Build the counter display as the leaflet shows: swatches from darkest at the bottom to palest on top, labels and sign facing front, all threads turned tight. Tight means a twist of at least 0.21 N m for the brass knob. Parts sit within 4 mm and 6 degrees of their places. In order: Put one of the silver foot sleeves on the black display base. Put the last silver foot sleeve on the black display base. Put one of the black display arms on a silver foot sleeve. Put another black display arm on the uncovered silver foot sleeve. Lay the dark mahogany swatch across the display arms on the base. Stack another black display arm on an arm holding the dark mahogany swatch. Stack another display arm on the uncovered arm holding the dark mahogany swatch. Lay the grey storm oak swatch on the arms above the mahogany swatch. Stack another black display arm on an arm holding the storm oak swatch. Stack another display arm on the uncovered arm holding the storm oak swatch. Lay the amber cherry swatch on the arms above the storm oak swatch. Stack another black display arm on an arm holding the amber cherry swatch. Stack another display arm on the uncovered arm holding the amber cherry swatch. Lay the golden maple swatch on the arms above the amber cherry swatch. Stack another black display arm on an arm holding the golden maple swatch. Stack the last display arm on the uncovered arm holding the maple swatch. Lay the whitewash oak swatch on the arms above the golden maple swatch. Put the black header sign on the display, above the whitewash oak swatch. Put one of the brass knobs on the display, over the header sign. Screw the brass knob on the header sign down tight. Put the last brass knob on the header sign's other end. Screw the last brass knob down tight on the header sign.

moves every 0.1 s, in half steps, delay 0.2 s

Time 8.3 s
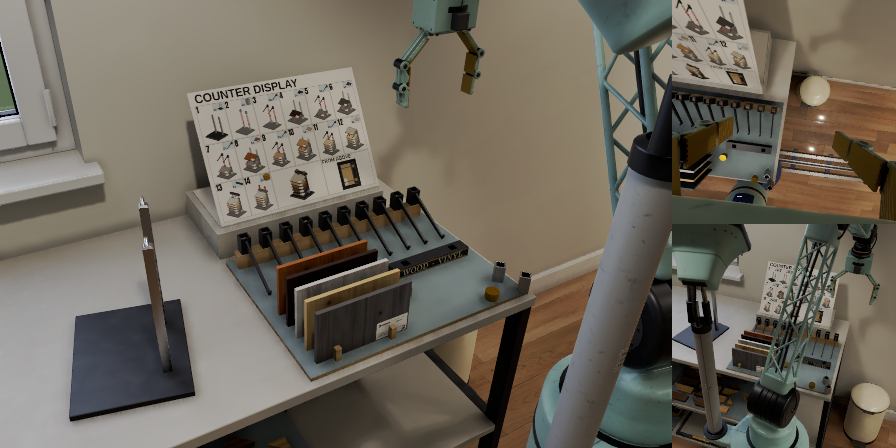C532 R560628591500600500586500552176e592494489

hold
B500501500
B500505500
B500511500
B500517500
B500522500
B500527500
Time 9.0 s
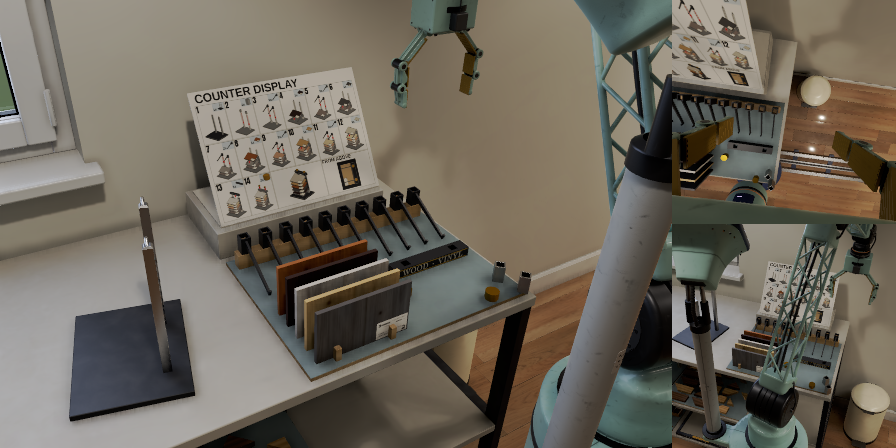C532 R558628590500600500586500552176e591494488

B501532500
B501537500
B500541500
B500546499
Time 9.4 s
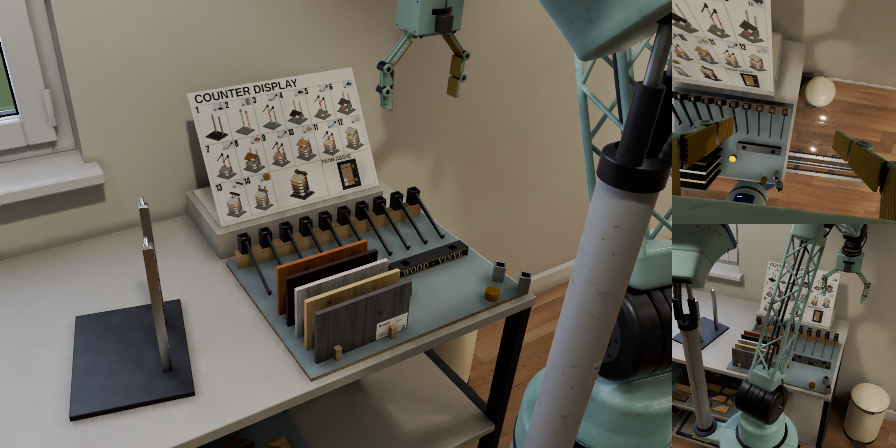C532 R549628584500600500586500552176e582494482

B500550499
B500554500
B501558500
B501562500
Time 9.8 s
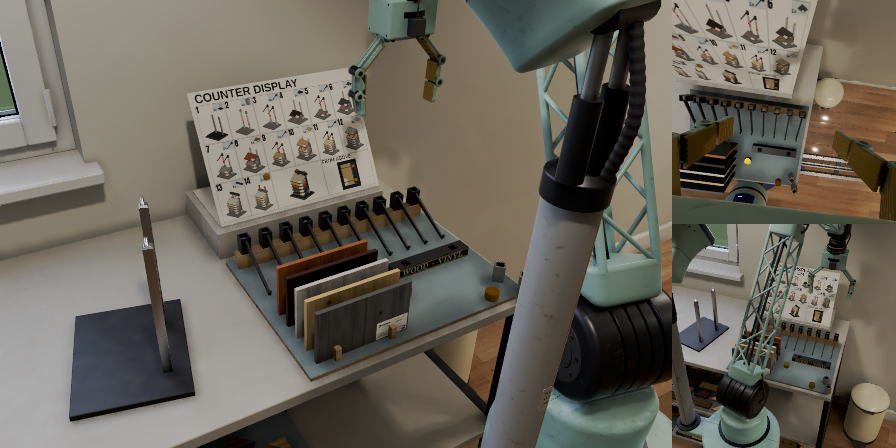C532 R533628575500600500586500551176e566494473

B500564500
B500567500
B501569500
B501571499
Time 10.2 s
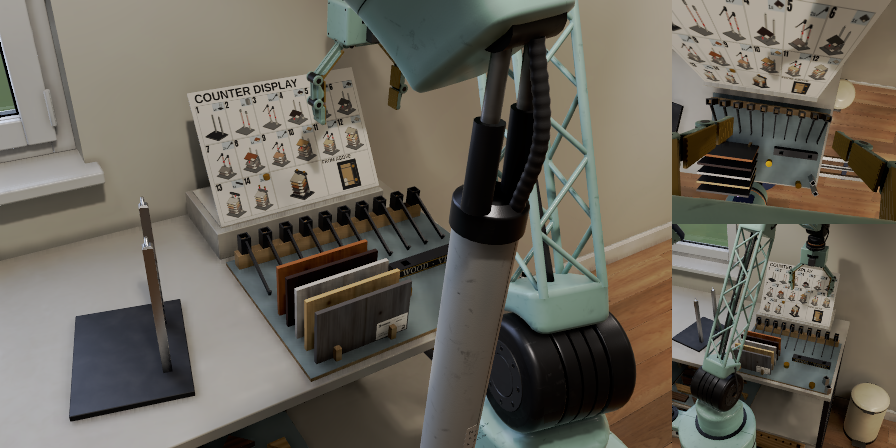C532 R512628562500600500586500552176e544494460

B500572499
B500573499
B500574500
B500575500
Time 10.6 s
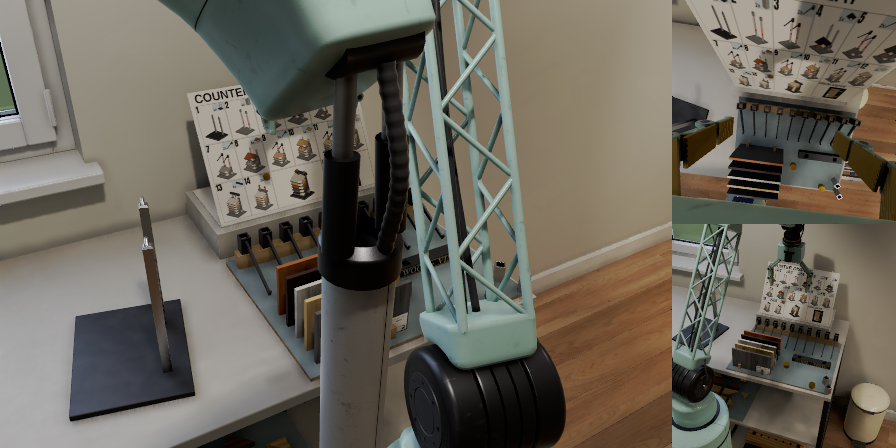C532 R487628548500600500586500551176e519494445

B501574500
B501573500
B500572500
B500571499
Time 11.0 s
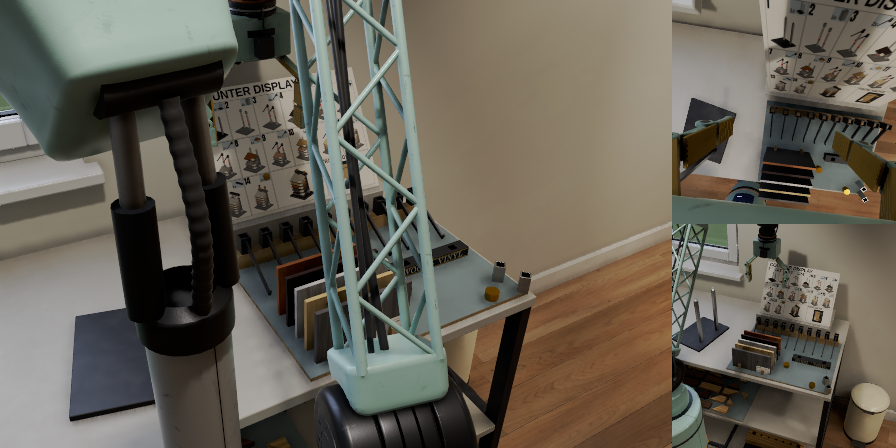C532 R460628532500600500586500551176e493494430

B500569499
B500567500
B500565500
B500562500
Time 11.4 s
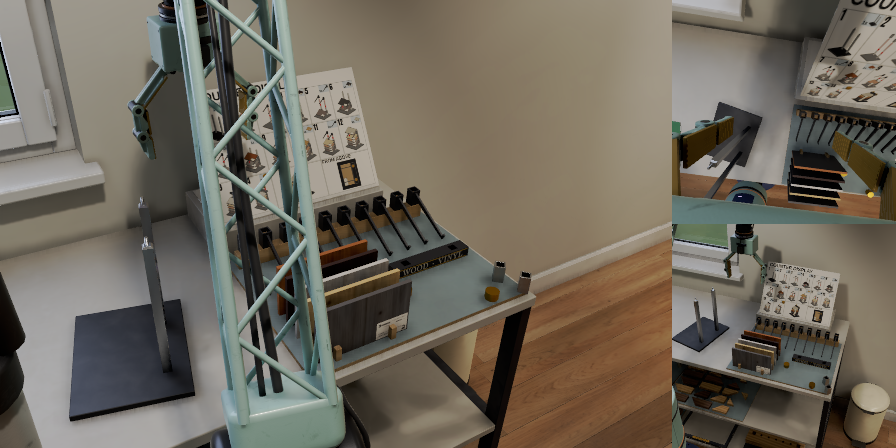C532 R436628517500600500586500551176e468494415

B501558500
B501554500
B500551500
B499547500
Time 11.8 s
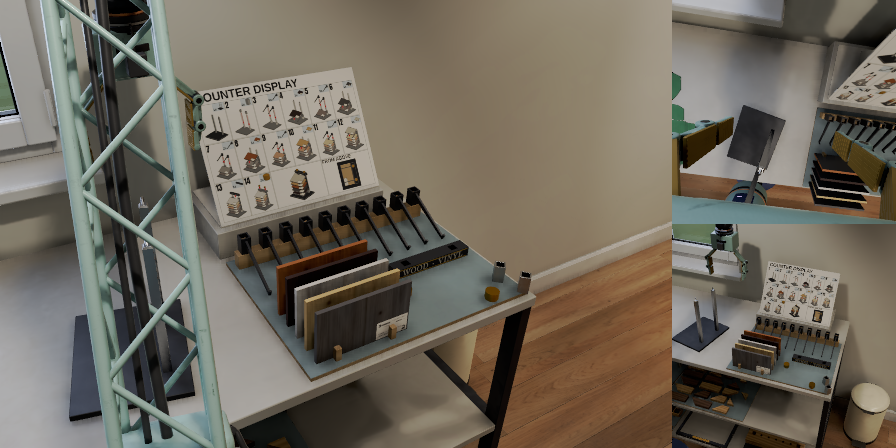C532 R413628504500600500586500551176e445494401

B500542500
B501537499
B500533499
B500528500
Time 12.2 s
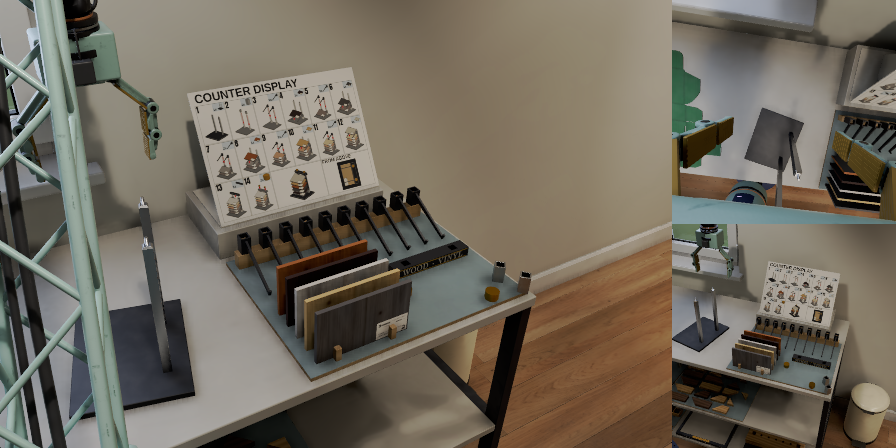C532 R396628494500600500586500551176e428494391

B500522500
B500516500
B500511500
B500506500
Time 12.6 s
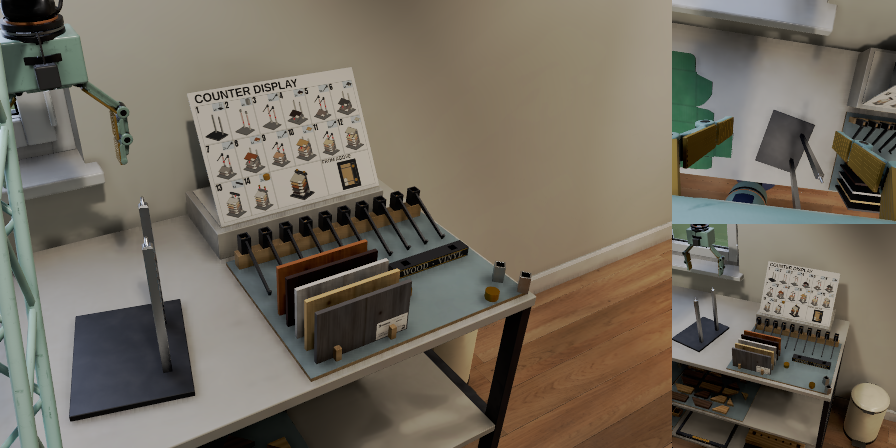C532 R386628488500600500586500551176e418494385

hold
hold
hold
hold
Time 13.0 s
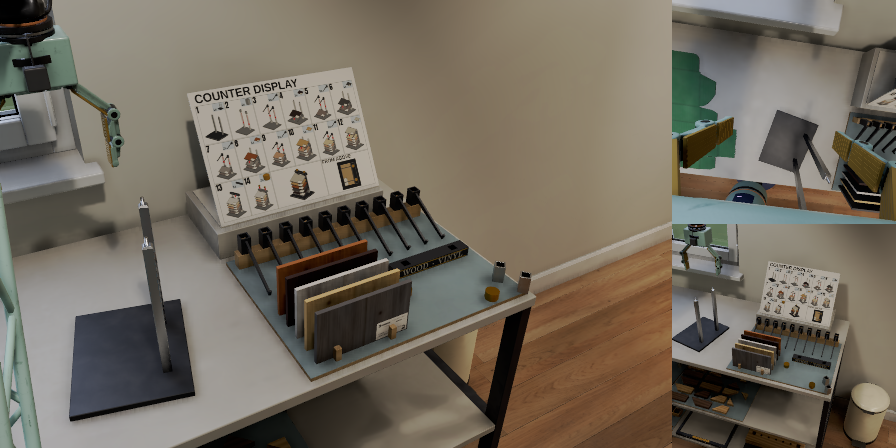C532 R384628486500600500586500551176e416494384

R503480500498498499500
R507456501
R525434504498496496500
R545428510497494495500
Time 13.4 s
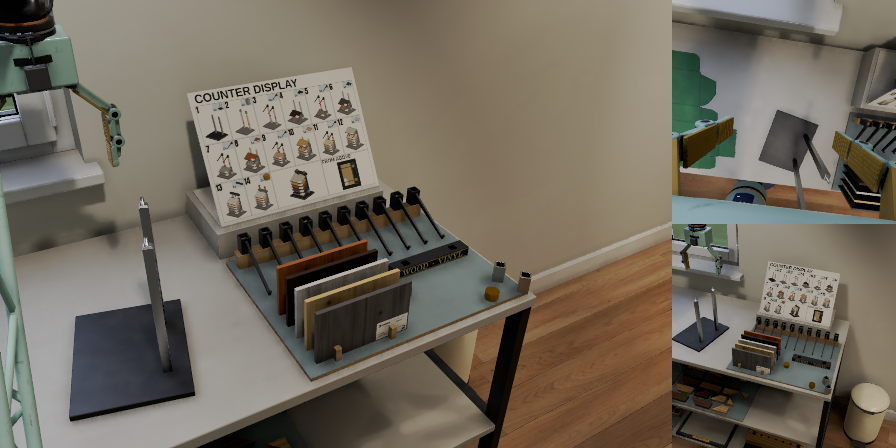C532 R384627486500600500586500551176e416494384

R576444516495492493500
R601470520495490493492
R611500523495490493500
R614518523493490492476
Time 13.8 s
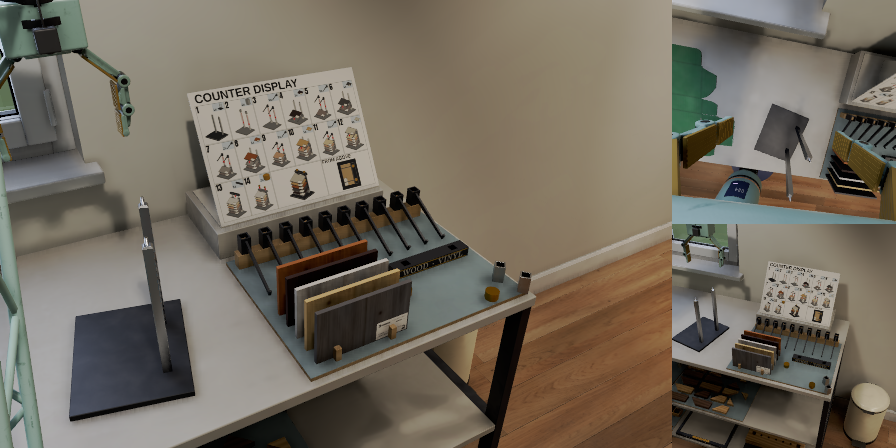C532 R393613488503600498584498555176e420492381

R614530523493488489500
R613538525494488488480
R610540522495488486500
R610542522495488486478
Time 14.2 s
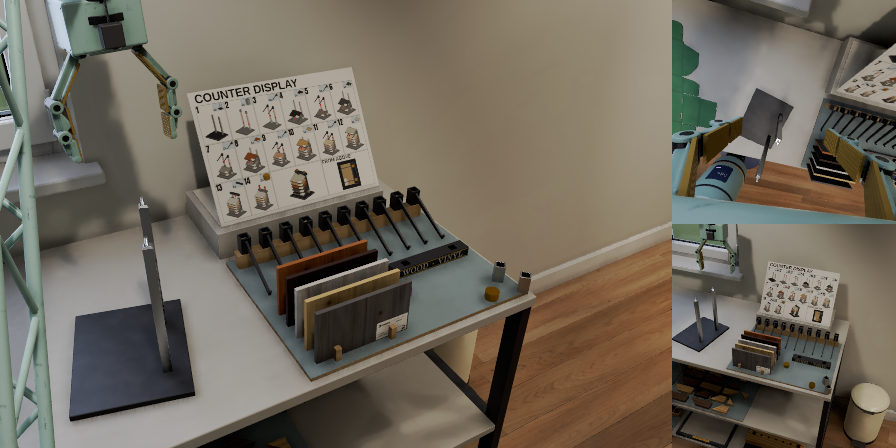C532 R416615492507600495579498562152e427494386

R610542522495486486500
R610542522495486486477
R610544522495486486500
R610542522495486486477
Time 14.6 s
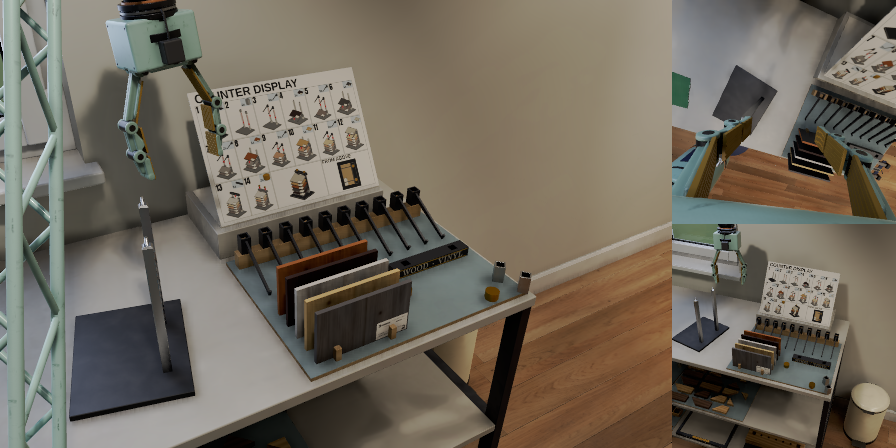C532 R438623496513599491573496569121e434498394

R610544522495486486500
R610542522495486486478
R611542521495486486500
R610542522495484486478
